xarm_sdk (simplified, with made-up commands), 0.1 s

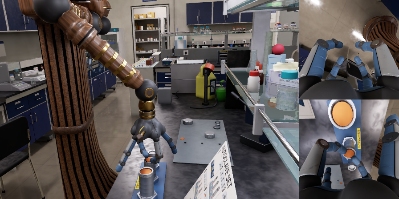R 333 -662 109, 0 0 -100, -47 89 0, 27, tips 0 -23 162, 132 0 169, 0 23 163, -122 0 174. L -56 635 284, 0 0 -100, 90 -43 0, 60, tips 0 40 179, 39 0 178, 0 -39 178, -39 0 178. Base. Camera 307 -1538 606, 4 96 -27, 100 -6 -4
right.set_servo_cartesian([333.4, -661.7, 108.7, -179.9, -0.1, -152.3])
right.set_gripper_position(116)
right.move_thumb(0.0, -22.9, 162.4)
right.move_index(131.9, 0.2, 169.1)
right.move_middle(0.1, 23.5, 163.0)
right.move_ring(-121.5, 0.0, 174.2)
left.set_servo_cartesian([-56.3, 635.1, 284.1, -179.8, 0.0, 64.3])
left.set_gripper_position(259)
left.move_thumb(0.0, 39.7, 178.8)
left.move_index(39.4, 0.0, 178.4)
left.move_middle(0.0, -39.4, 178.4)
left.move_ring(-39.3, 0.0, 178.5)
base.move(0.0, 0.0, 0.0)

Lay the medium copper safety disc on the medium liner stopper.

right.set_servo_cartesian([333.8, -662.0, 108.9, -180.0, -0.1, -151.8])
right.set_gripper_position(122)
right.move_thumb(0.0, -23.8, 162.4)
right.move_index(132.2, 0.2, 169.3)
right.move_middle(0.1, 24.5, 163.0)
right.move_ring(-121.4, 0.0, 174.3)
left.set_servo_cartesian([-56.1, 635.1, 284.1, -179.8, 0.0, 64.3])
left.set_gripper_position(258)
left.move_thumb(0.0, 39.5, 178.4)
left.move_index(39.8, 0.0, 178.6)
left.move_middle(0.0, -39.8, 178.6)
left.move_ring(-39.7, 0.0, 178.6)
